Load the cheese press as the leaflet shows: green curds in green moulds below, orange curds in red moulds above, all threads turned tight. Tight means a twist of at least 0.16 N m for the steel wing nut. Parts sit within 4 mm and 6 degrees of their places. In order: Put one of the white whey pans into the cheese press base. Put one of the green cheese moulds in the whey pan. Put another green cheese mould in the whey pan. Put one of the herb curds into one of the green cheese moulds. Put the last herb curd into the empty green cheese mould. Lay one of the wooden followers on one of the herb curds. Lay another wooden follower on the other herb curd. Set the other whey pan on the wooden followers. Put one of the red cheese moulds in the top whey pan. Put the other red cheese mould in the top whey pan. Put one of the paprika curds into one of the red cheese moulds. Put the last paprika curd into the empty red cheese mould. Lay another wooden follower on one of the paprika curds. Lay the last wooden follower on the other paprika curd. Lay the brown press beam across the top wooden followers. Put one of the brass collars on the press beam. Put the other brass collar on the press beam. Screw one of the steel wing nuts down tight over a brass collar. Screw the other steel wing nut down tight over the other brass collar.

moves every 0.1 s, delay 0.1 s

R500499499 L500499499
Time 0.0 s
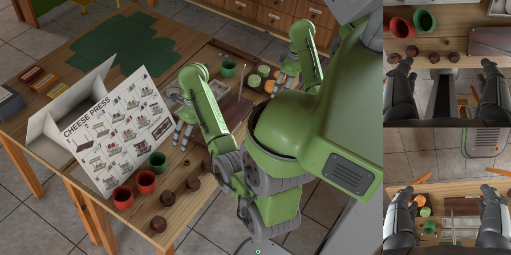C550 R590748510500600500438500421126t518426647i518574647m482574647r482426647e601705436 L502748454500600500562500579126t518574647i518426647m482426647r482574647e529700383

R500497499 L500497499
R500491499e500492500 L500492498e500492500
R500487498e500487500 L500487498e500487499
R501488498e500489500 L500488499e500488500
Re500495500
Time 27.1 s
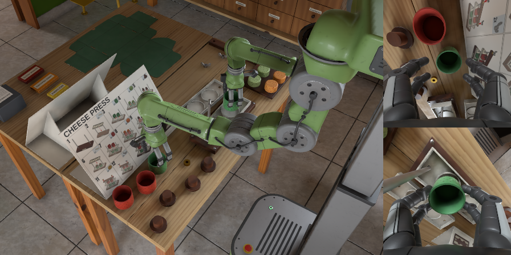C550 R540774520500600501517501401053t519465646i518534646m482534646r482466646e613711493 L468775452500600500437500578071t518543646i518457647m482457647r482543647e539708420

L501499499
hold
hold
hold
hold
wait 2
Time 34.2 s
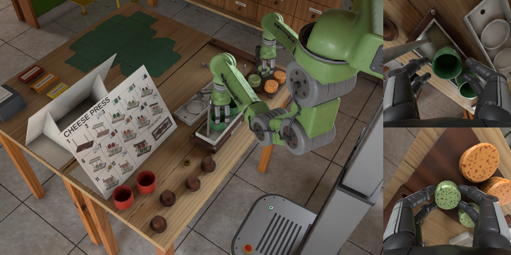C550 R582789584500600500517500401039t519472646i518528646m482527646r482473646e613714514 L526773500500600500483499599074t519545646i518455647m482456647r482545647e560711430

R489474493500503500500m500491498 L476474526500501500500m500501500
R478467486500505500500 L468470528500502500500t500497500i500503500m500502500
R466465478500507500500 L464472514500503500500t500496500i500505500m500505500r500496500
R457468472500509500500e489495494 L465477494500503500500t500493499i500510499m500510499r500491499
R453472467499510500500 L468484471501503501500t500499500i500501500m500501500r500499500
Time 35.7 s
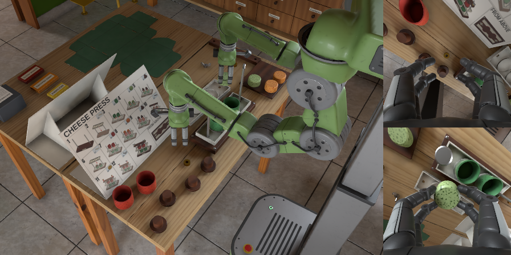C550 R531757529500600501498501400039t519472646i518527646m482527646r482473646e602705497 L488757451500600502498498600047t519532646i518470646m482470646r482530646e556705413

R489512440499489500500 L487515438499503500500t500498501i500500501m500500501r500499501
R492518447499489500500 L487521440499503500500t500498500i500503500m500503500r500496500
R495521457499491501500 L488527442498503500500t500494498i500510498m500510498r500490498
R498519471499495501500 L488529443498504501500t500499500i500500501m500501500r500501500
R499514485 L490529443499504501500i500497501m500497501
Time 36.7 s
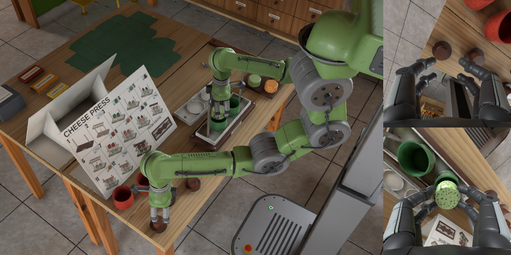C550 R526768500500600500517500401039t519472646i518527646m482527646r482473646e603708491 L477777395500600501509499600043t519529647i518470647m482470647r482530647e554709403

hold
hold
hold
hold
hold
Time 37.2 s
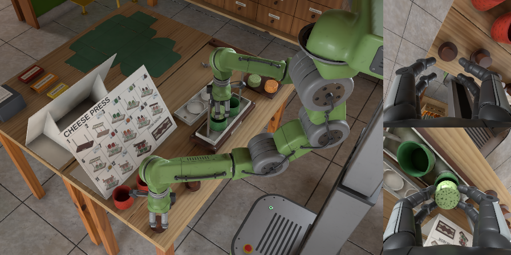C550 R526768499500600500517500401039t519472646i518527646m482527646r482473646e603708491 L477778393500600500509500600043t519530647i518470647m482470647r482530647e553709403

hold
R501499501 L502499501
R502500502
L502499501
hold
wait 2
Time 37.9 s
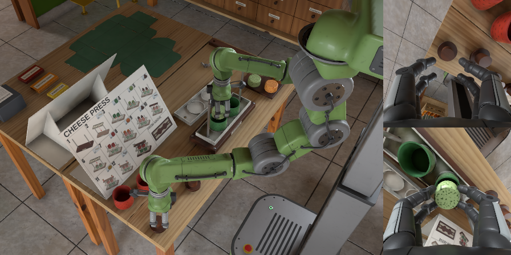C550 R526768500500600500517500401039t519472646i518527646m482527646r482473646e604708491 L477778393500600500509500600043t519530647i518470647m482470647r482530647e553709403

R501505500
R501511500
R501513500
R502511500t500504499i500493498m500493498r500507498
R502507500500500500500t500501500i500498500m500498500r500502500
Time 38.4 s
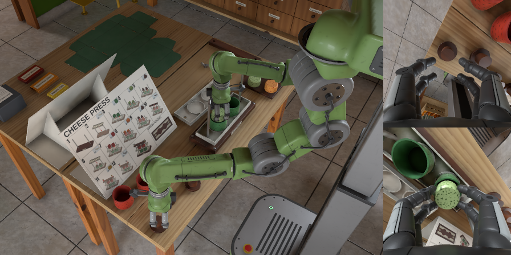C550 R526773500500600500517500401039t519472646i518527646m482527646r482473646e603709491 L477778393500600500509500600043t519530647i518470647m482470647r482530647e553709403

Rt500499500i500501500m500501500r500499500
R501500500t500499500i500501500m500501500r500499500
Rt500498500i500502500m500502500r500498500
Rt500498500i500502500m500502500r500498500
Rt500494500i500506500m500506500r500494500
Rt500494500i500507500m500507500r500493500
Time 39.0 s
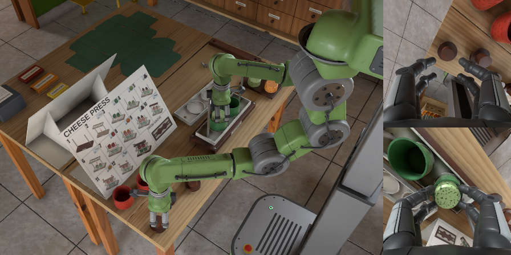C550 R527774500500600500517500401044t519470646i518530646m482530646r482470646e603710491 L477778393500600500509500600043t519530647i518470647m482470647r482530647e553709403

R501498501
R501493501
R501487503
R499479513500501500500r500499501
R498474526500502500500e492495507
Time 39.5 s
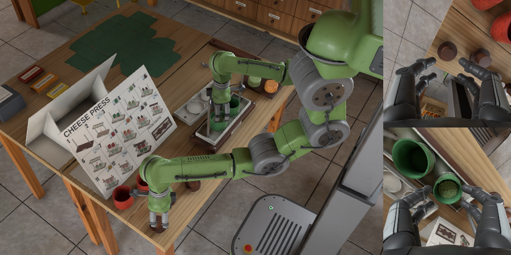C550 R526770501500600500517500401057t519464646i518537646m482536646r482464646e603708492 L477778393500600500509500600043t519530647i518470647m482470647r482530647e553709403

R497474540500503500500m500501501e488495511
R499477551500504500500
R503484557500506500500
R509492559500507499500
R517497558501507499500
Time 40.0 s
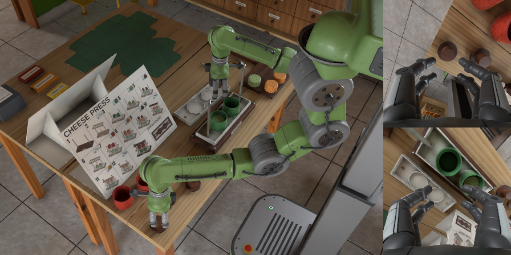C550 R525760522499600500510500400057t519464646i518537646m482537647r482463647e599706498 L477778393500600500509500600043t519530647i518470647m482470647r482530647e553709403

R524500555501507500500
R531502551501507500500
R537503547501507500500
R544506541501506500500
R548510535501505500500
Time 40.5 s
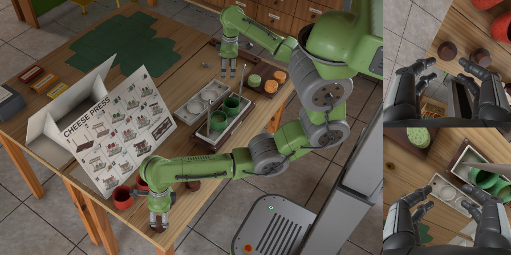C550 R538760551500600499497499400057t519464646i518537646m482537647r482463647e601705506 L477778393500600500509500600043t519530647i518470647m482470647r482530647e554709403

R551515528501504500500
R551519522
R547524516501501499500
R538524511
R524520506
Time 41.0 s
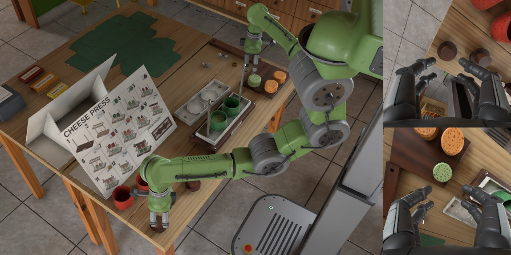C550 R566770566500600500491500400057t519464646i518537646m482537647r482463647e613711504 L477777393500600500509500600043t519530647i518470647m482470647r482530647e553709403

R512515502
R504508500
hold
hold
R501500499
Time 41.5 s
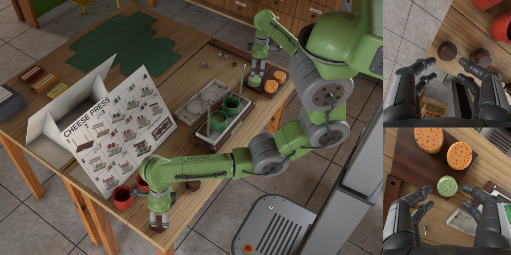C550 R570775568500600500491500400057t519464646i518537646m482537647r482463647e614712504 L477777393500600500509500600043t519530647i518470647m482470647r482530647e553709403

hold
hold
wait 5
R500507499
R500515499
R500523500
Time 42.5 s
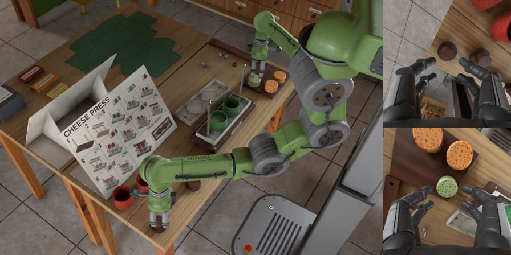C550 R570779567500600500491500400057t519464646i518537646m482537647r482463647e614713504 L477777393500600500509500600043t519530647i518470647m482470647r482530647e553709403

R500525501t500502501i500498501m500497500r500503500
R501523500t500508501i500492501m500491500r500509500
R501516500t500512501i500488501m500488500r500512500
R501509499t500511500i500488500m500488500r500512500
R501503499t500503499i500496499m500496499r500504499
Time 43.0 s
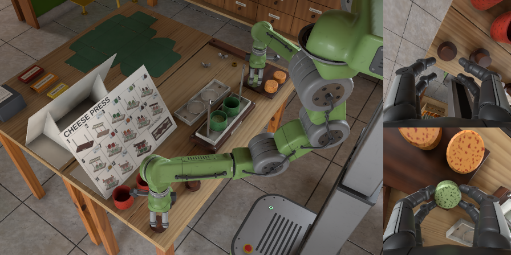C550 R570789568500600500491500400042t519472648i518530647m482530647r482472647e613715504 L477777393500600500509500600043t519530647i518470647m482470647r482530647e553709403

Rt500505497i500491497m500492497r500507497
Rt500508497i500487496m500488496r500512496
Ri500488497
R500499500i500490497r500511497
R501493500m500490498
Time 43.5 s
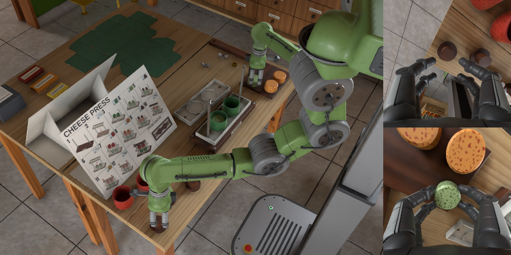C550 R570789568500600500491500400039t519472646i518528646m482527646r482473646e613715504 L477778393500600500509500600043t519530647i518470647m482470647r482530647e553709403

R500484499
R497469498500501501500
R492457497
R480449494500501500500
R469449490
